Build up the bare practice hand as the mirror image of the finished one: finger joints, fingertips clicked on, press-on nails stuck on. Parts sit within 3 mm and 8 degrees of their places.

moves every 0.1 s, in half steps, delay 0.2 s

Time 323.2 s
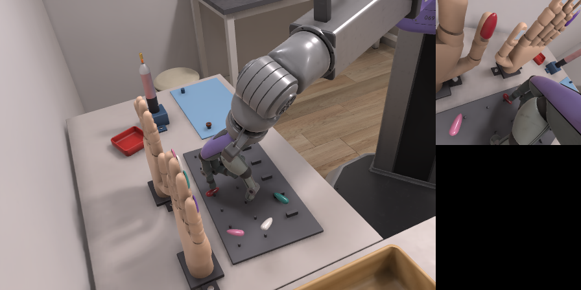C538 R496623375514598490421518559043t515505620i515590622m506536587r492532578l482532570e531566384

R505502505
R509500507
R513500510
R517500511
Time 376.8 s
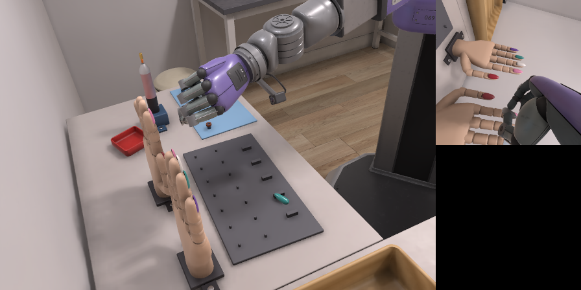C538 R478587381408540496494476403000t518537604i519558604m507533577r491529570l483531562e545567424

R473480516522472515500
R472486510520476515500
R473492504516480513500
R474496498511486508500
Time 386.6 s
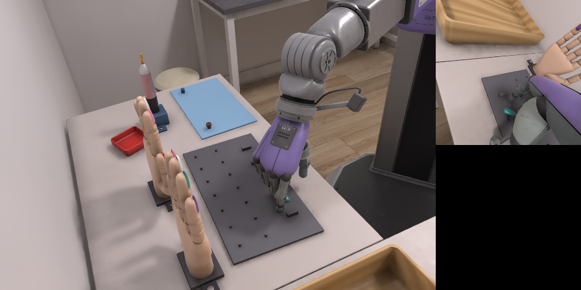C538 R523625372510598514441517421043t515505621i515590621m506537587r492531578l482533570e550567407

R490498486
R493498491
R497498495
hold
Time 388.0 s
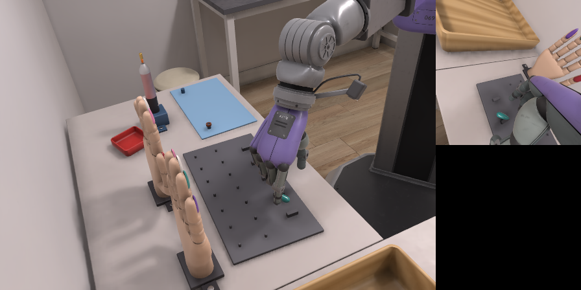C538 R523618373510599514441517421043t515505621i515590621m506537587r492531578l482533570e550561407

R508500515
R501500506
hold
hold
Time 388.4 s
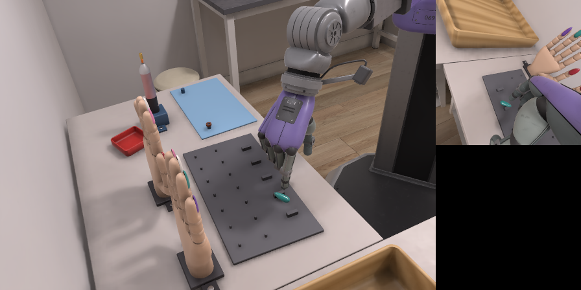C538 R526617379510599514441517421043t515505621i515590621m506537587r492531578l482533570e553560413

hold
R500508502
R502518502498498498500
R502524500
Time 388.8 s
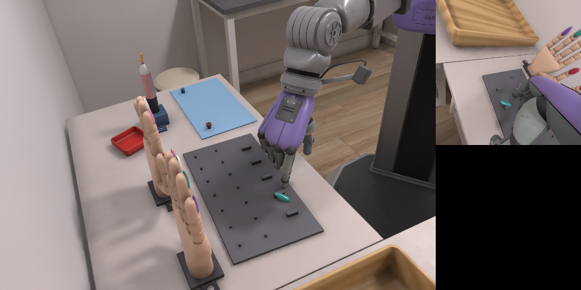C538 R526617379510598514441517421043t515505621i515590621m506537587r492531578l482533570e553560413

R500524500500500500500
R500520502
R500514502
R500508502
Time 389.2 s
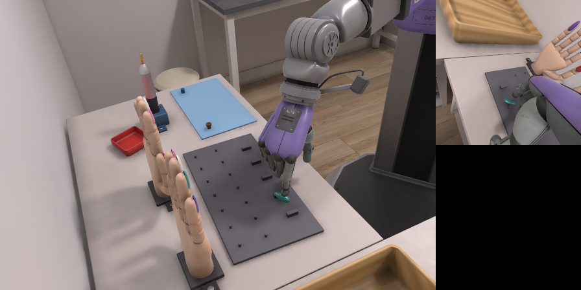C538 R526622379511598514441518421043t515505621i515590621m506537587r492531578l482533570e553564413

R500508500
R503506496
R503506492
R498506490
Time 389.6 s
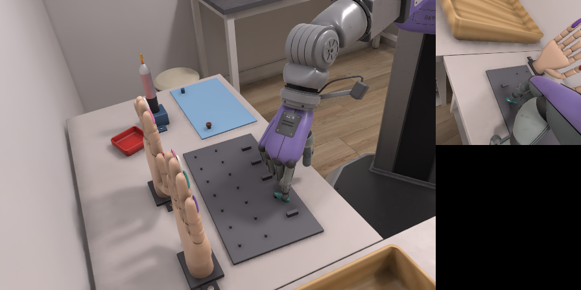C538 R526624379510599514441517421043t515505621i515590621m506537587r492531578l482533570e553566413

R491508491
R485506494
R480500499
R479500503
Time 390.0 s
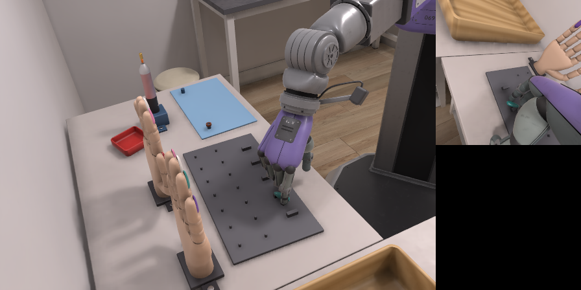C538 R525625377510599514441517421042t515505621i515589621m506537587r492531578l482533570e552567411

R479500505i500501500
R481500507
R479500507i500501500
R481500507
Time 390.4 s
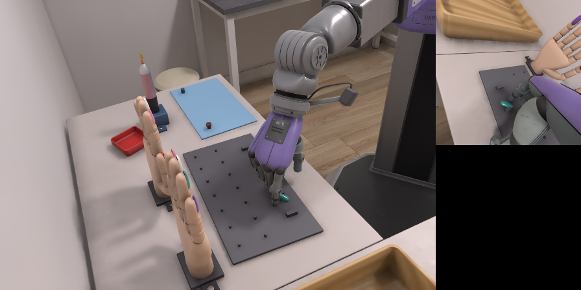C538 R521625377510599514441517421043t515505621i515590621m506537587r492531578l482533570e548567410

R481500507
R483500508
R487500506i499501500
R493500503
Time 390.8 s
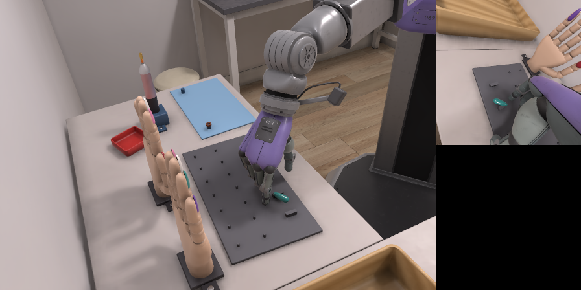C538 R517625378510599514441517421043t515505621i515590621m506537587r492531578l482533570e545567411

hold
hold
R498490500498500498500t500500499i500498498
R492482499495498495500t500504492i500494492
R479484493487496490500t500508488i501491488
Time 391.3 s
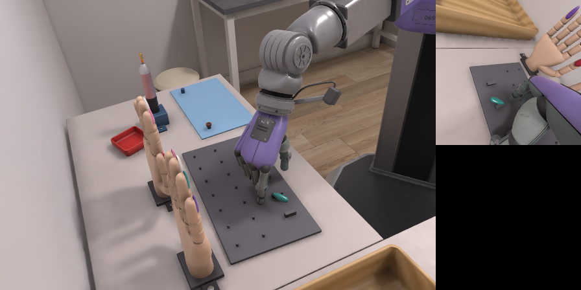C538 R516625379510599514441517421043t515505621i515591621m506537587r492531578l482533570e543567412

R467494489482494485500t501511488i502490486
R460504486478492483500t501511491i502490490
R460508484478492483500t501510494i501490495
R470508487482494485500t501510496i501491498
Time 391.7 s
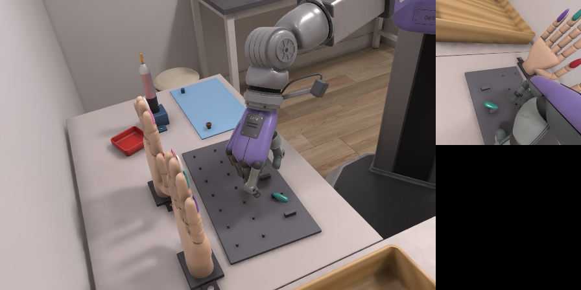C538 R512623377517598507444515418030t516513610i516581610m506537587r492531578l482533570e536566413

R481506493487496490500t501511498i501490499
R490504497493498495500t501504500i501495500
Rt500501500i500495500
Rt500499500i500497500
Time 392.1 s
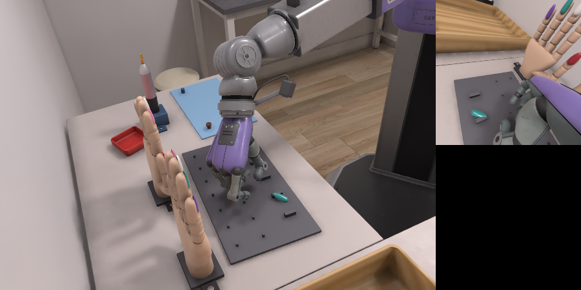C538 R506625374527596496450510414012t517526604i517569605m506536587r492531578l482533570e525570415

Rt500501500
Rt500503500
Rt500501499i500498499r500500499
R506494503502498502500t500499501i500500502
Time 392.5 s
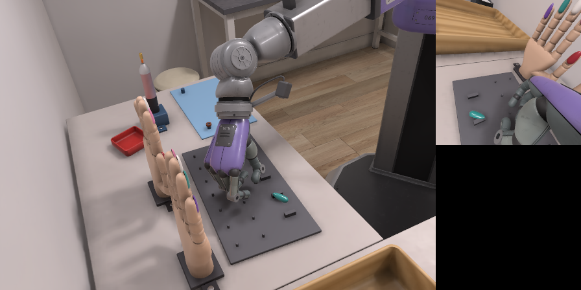C538 R505625374528596495450510414007t517528604i518565605m506536587r492531578l482533570e524571415

R513486506505494507500t500491509i498509511
R529478510508490511500t499482515i497522516
R546470517514486514500t498479514i498521513
R558468521517484519500
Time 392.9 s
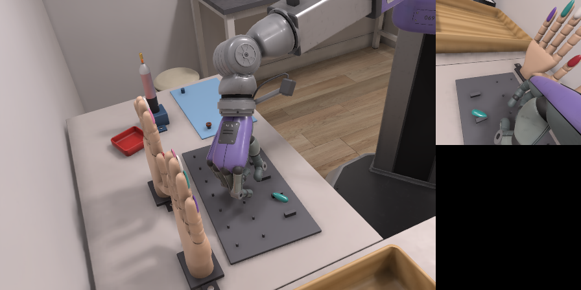C538 R507623374525597498452510413013t517525609i517569612m506537587r492532578l482533570e525570415

R563472524519482521500t499491503i500508501
R555480522516484517500
R540490518512488512500
R523496509507492507500
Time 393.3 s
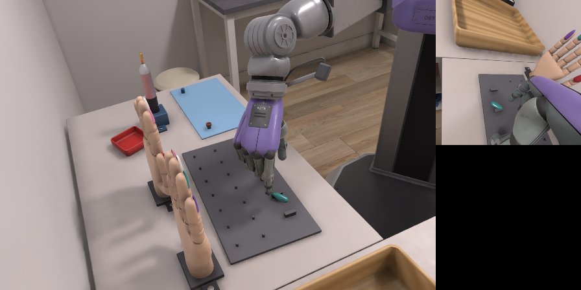C538 R518618379511599511460515409042t516506620i515588621m506537587r492532578l482533570e538563415

R512500504
hold
hold
hold
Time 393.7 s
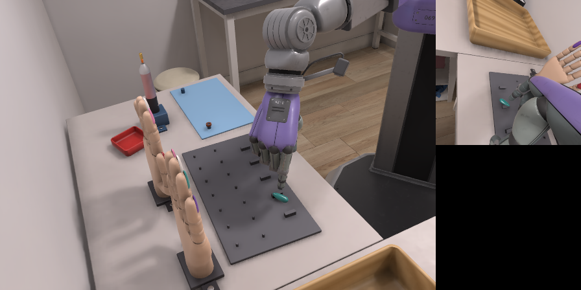C538 R522617381506599516464517408043t516505621i515590621m506537587r492532578l482533570e546561415

R502508500502502500500
R504518499
R504524499
R502522500
R502518500
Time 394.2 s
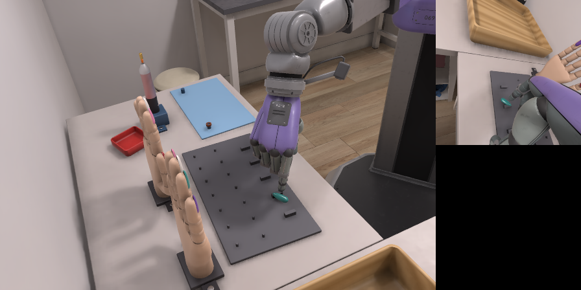C538 R523619381506598517463518409044t516505621i515590621m506537587r492532578l482533570e546562415

R502514500
R502510500
R500506500
R500506498
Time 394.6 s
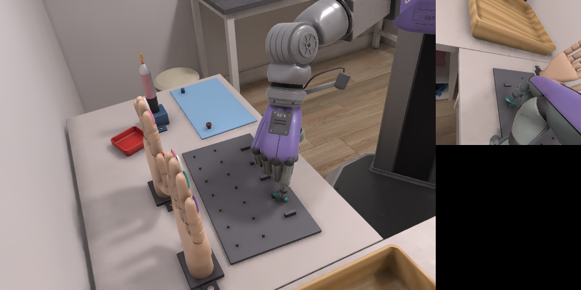C538 R523624381506598517463518409044t516505621i515590621m506537587r492532578l482533570e546566414

R499506494
R491506493
R485506494
R480504501
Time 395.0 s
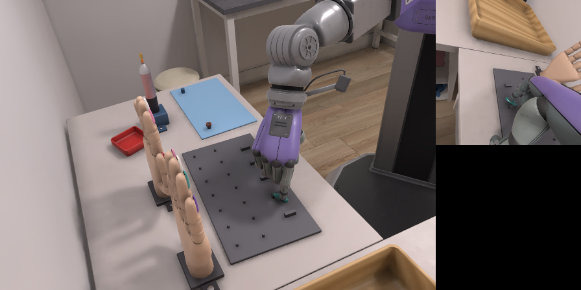C538 R523624380506599516463517409043t516505621i515589621m506537587r492532578l482533570e546566414

R479500505
R481498507
R481498507i500499500
R481498507
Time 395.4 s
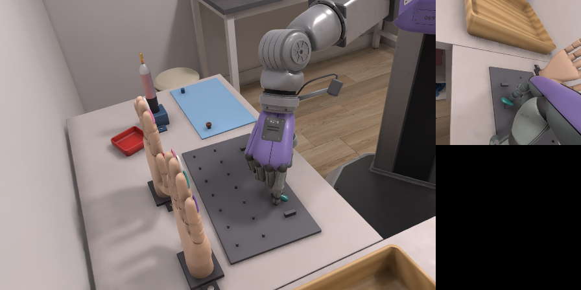C538 R519625379506598516463517409044t516505621i515590621m506537587r492532578l482533570e543567413

R481500507
R483500508
R487498506
Ri499501500
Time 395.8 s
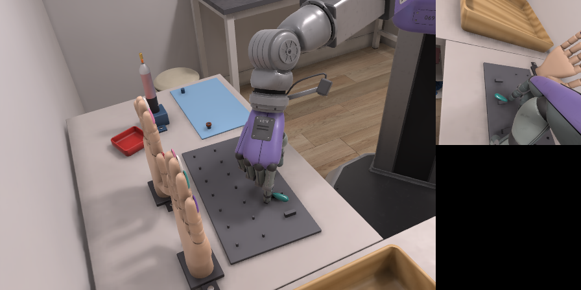C538 R515625380506598516463518409043t516505621i515589621m506537587r492532578l482533570e539567414

hold
hold
R502486500
R506470501
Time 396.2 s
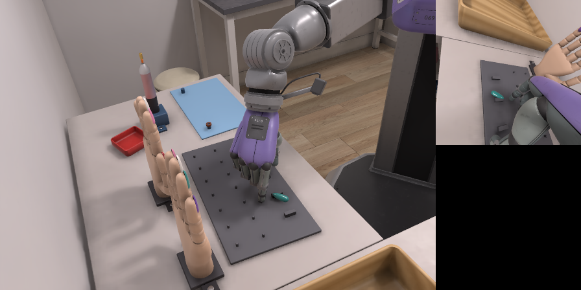C538 R514625381506598517463518409044t516505621i515590621m506537587r492532578l482533570e537567414

R524462500
R543464498
R547476499
R541486498
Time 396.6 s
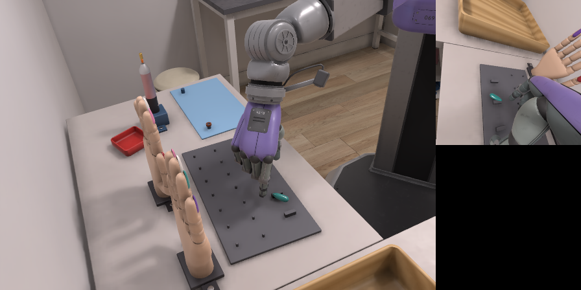C538 R515620381506598516463518409044t516505621i515590621m506537587r492532578l482533570e539563414

R522496499
hold
hold
hold
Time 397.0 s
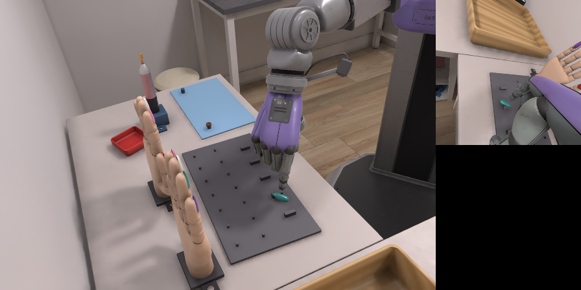C538 R523617380506598517463518409044t516505621i515590621m506537587r492532578l482533570e547560414

R502508502498500498500
R502518502
R500524502
R500524502
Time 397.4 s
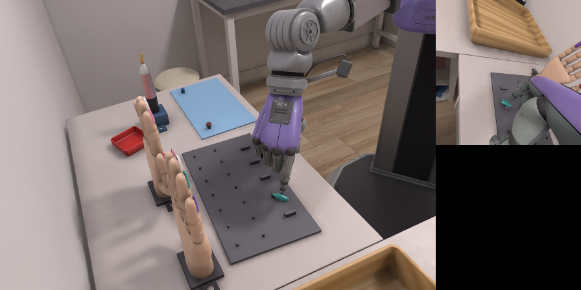C538 R523619380507598516463517409044t516505621i515590621m506537587r492532578l482533570e546561415

R500520502
R500514502
R500510502
R502508500
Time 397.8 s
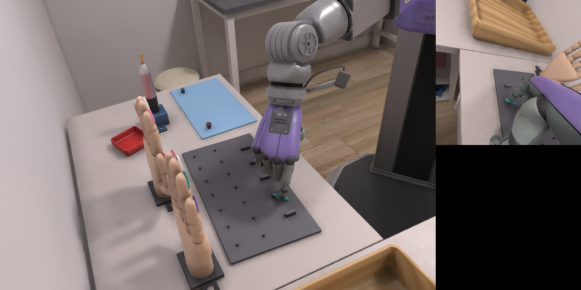C538 R523623381507598516463517409044t516505621i515590621m506537587r492532578l482533570e546565415

R502508498i501499500
R501508494
R493508493
R485508494
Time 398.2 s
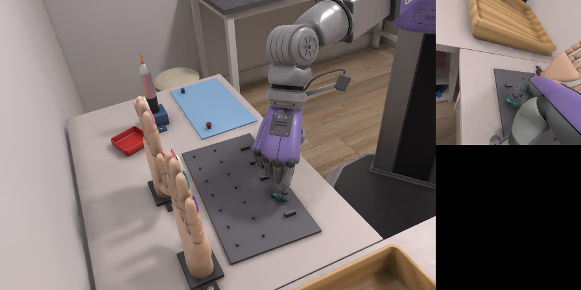C538 R523624380507599515463517409043t516505621i514590621m506537587r492532578l482533570e546566415

R480506497
R480502501
R479502505i499501500
R477502507
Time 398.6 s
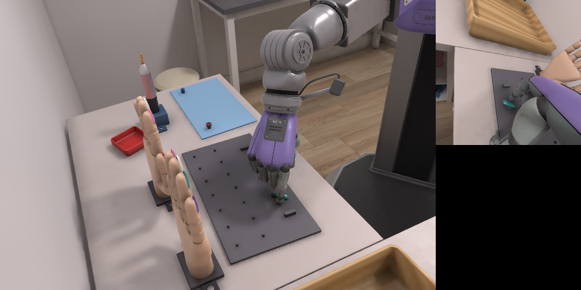C538 R521625379507599515463517409043t516505621i516589621m506537587r492532578l482533570e544567413

R476502509
R479502507i499501500
R483502506
R487502506
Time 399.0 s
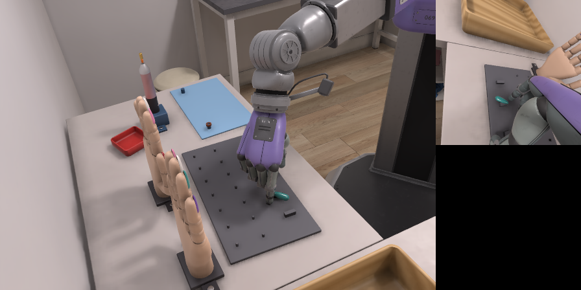C538 R516625380507599515463517408043t516505621i516590621m506537587r492532578l482533570e540567414

R491502505
Ri498501499
hold
hold
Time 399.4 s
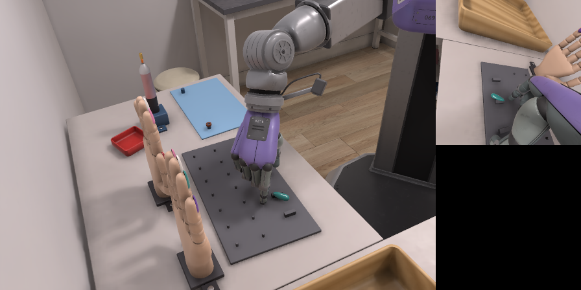C538 R514625380507599515463517408043t516505621i515590622m506537587r492532578l482533570e537567414

Ri499500500
R500496502500500498500t500503496i501496495
R496486499499500496500t500507490i501492490
R489482492493498491500t500510487i502490485
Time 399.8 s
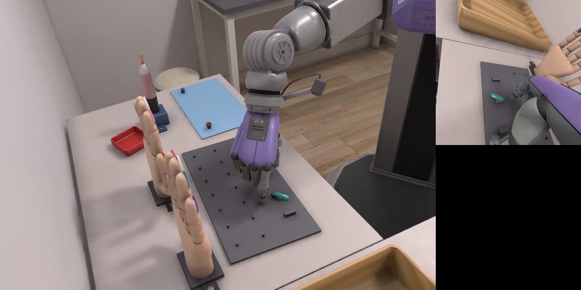C538 R514625380507599515463517408044t516505621i514591621m506537587r492532578l482533570e537568414

R476488484488496484500t501511489i502490488
R467498479485496480500t501510492i502490493
R463504474483496477500t501510496i501490498
R469508479485496480500t501510498i501490500
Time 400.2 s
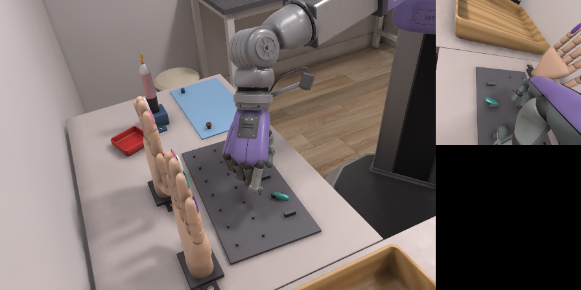C538 R511623378515598510466515407025t516517607i516578606m506537587r492532578l482533570e532566414

R478508483488496484500i500495500
R489506492491498491500t500501499i500498499m500499498r500499498l501499499
Rt499496500i500499500m500499500r499500500l500500501
Rt500498500i501496500m500500501
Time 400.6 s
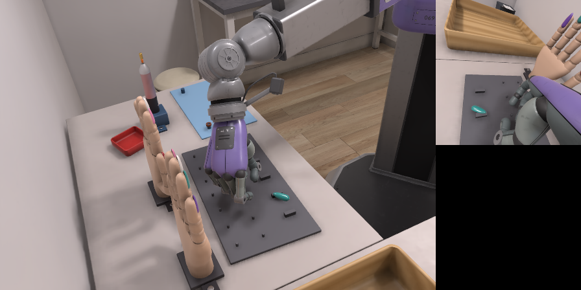C538 R506625373527596502471510405010t517528604i517568605m506536587r492532578l482533570e519570413

R502498500t500503500
hold
Rt501505500r501500499l501500500
Rt500500499i500499499
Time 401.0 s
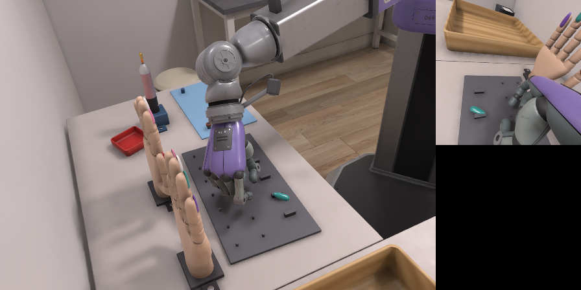C538 R505625373528596500471509405009t517527604i518565605m506536587r491532578l481532571e517571413

R504496503502498502500t500497502i499500502
R507490505503496505500t500490509i498509511
R517484509505492509500t499481516i497521516
R526478514506490513500t498479514i498521513
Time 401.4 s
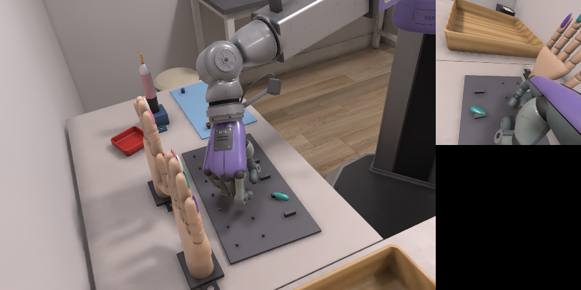C538 R506625373527596501472510405008t517527605i518565606m506536587r492532578l482532570e518571413

R535474521509486518500
R543474527511482520500i500507501
R546478527511482520500
R545482525511484518500
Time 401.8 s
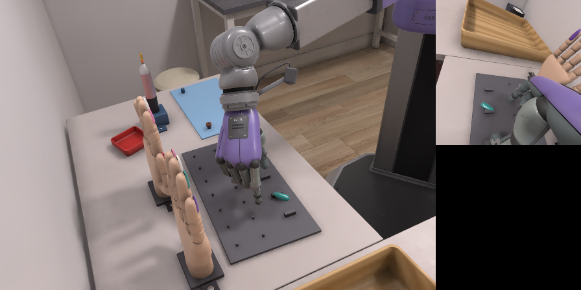C538 R511620377517598508478512403041t516506621i515587622m506536587r492532578l482532570e524566414

R536488519510486514500
R524496514507490509500
R513500508503494507500
R505500505
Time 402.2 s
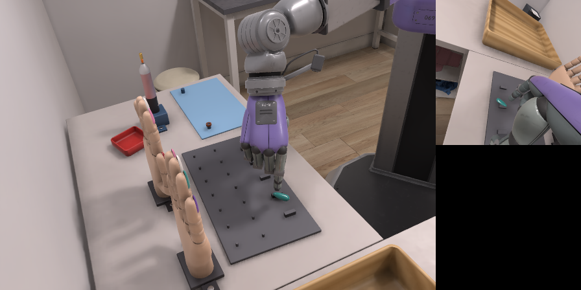C538 R519618381504599516487517402043t515505621i515589621m506536587r492532578l482532570e536561415

hold
hold
R498508500
R498518500
R498524500
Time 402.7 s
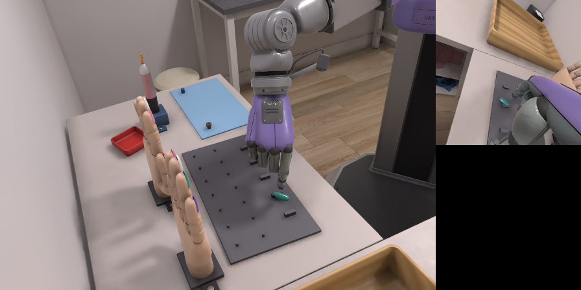C538 R520618382502598517488517402043t515505621i515589621m506536587r492532578l482532570e539561416

R500524500
R500520500
R500514502
R500510502
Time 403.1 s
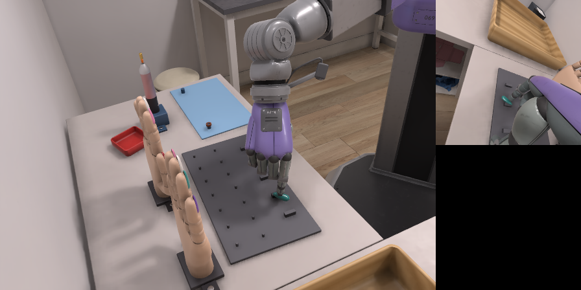C538 R519622382502598517488517402043t515505621i515589621m506536587r492532578l482532570e538565415

R500512502i500501500
R496512499502500498500
R490510497
R483506491
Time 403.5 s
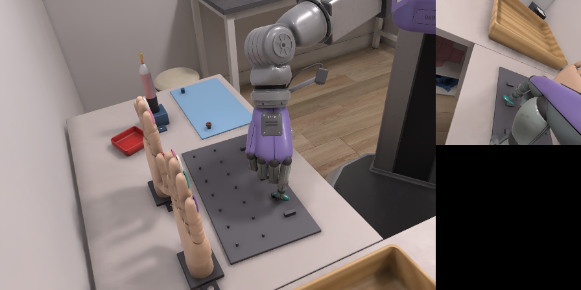C538 R519624382502599516488516402043t515505621i515590621m506536587r492532578l482532570e538567415

R480500487
R478500485i499499500
R478500485
R478500485
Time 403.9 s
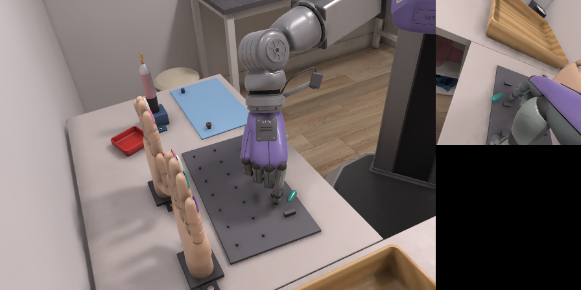C538 R517625380503599517489517402043t515505621i516590622m506536587r492532578l482532570e535567413

R478500485i499501499
R482502487i499502499
R487500490
R493500495
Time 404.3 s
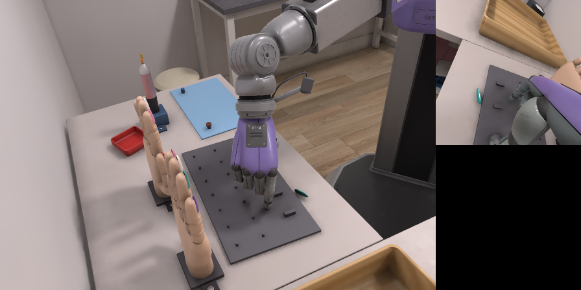C538 R512625376503598517489517402042t516505621i515588622m506536587r492532578l482532570e531567410

Ri500503500
hold
hold
hold
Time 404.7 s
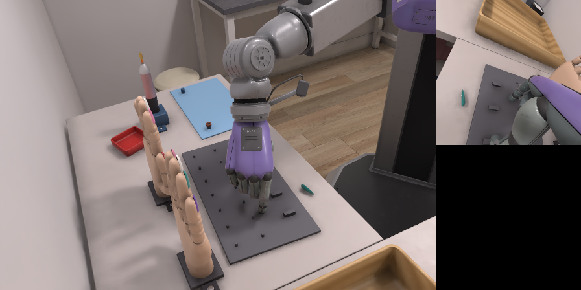C538 R511625375503598517489517402043t516505621i514589621m506536587r492532578l482532570e529568409

hold
hold
hold
hold
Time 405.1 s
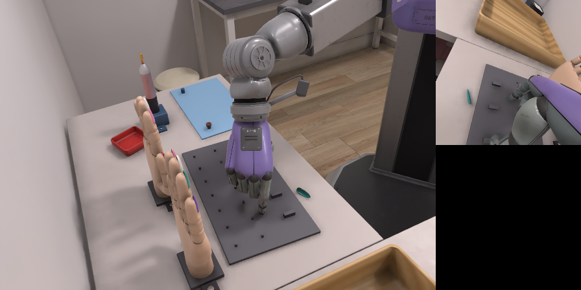C538 R510625375502598517489517402043t515505621i514590621m506536587r492532578l482532570e529568409

Ri501501500
hold
hold
hold
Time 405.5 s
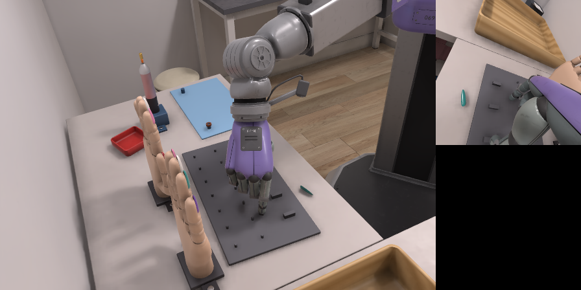C538 R510625375502599517489517402044t515505621i515591621m506536587r492532578l482532570e529568409

Ri501500500
Rt500501499i500498498
R498490500500500498500t500505492i500493492
R497482495499500494500t500508488i500490488
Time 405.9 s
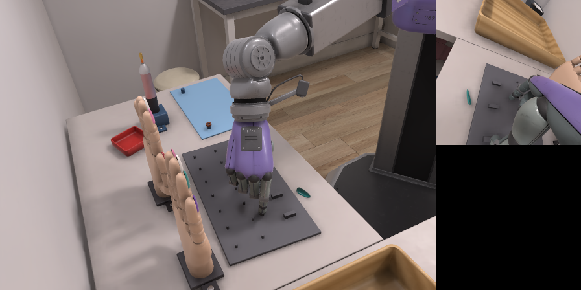C538 R510625375502599517489517402044t515505621i515591621m506536587r492532578l482532570e529568409

R490484484494500485500t501511487i501489486
R484496473491500478500t501510491i501490491
R479504466490500474500t501510494i502490495
R481508467488500474500t501510497i501490499
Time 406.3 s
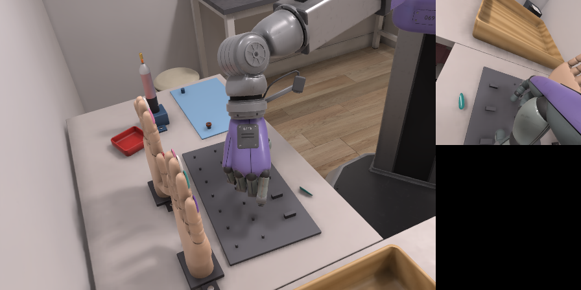C538 R510623373507599516489516402030t516513610i515581610m506536587r492532578l482532570e526566408

R487508476489500480500t501511498i501491499
R492506485492502487500t501507500i501495500
R497502493t500501500i501495500
R500500498498500498500
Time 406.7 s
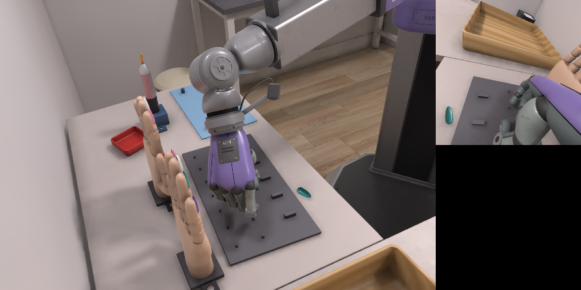C538 R507625367524597509492511401012t517526604i517569605m506536587r492532578l482532570e514570404

Rt500500499
Rt500503499
Rt500500499i500499499
Rt500501499i500497498m500499497r500499497l501500499
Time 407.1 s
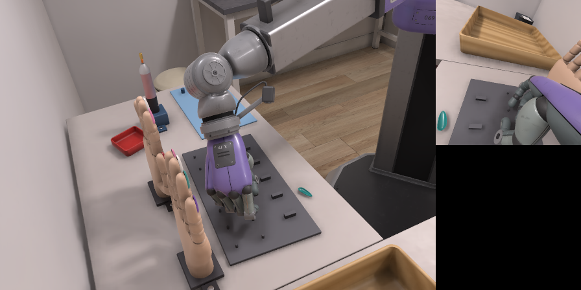C538 R506625365527596507492509401008t517528604i518565605m506536587r492532578l482532570e513571404

Rt500501501i500500499m500500499r499500500l500500501
Rt500501500i500499499l500500501
Rt500501501i500501501m500501501r500500501
Rt500501500
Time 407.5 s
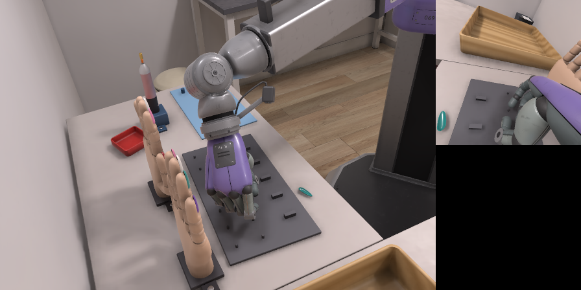C538 R506625365527596507492509401004t517530603i518563604m506536585r492531577l482532570e513571404

hold
hold
hold
hold
